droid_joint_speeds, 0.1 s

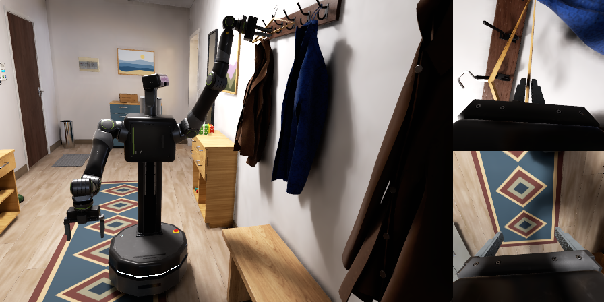R joints 47 13 68 16 -114 8, 639 -234 274, 0 0 -100, 0 100 0, 110. L joints 142 44 40 124 91 -87, 321 614 1149, 27 95 -16, 13 -20 -97, 11. Torso joints 536. Camera 1698 19 910, -93 27 -26, 27 96 6

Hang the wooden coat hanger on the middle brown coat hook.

[0.00, 0.00, 0.00, 0.00, 0.00, 0.00, 0.00, 0.07, 0.06, -0.19, 0.01, -0.12, 0.07, 1.00, 0.000]
